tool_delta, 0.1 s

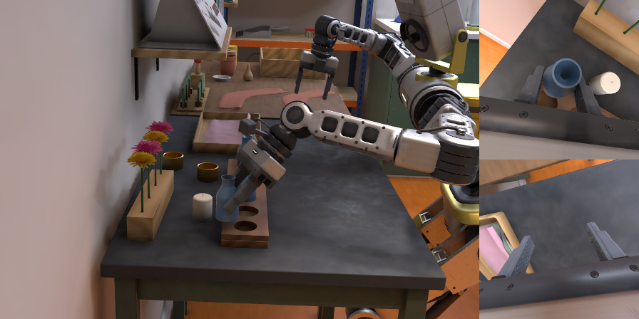R 239 440 1895, -17 99 1, 98 17 -2, 80. L -9 471 1092, -64 74 -21, -32 -1 95, 44. Base. Camera 1352, 1 33 94, 100 -3 0

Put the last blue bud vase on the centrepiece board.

R500500500 L482493489507500493492
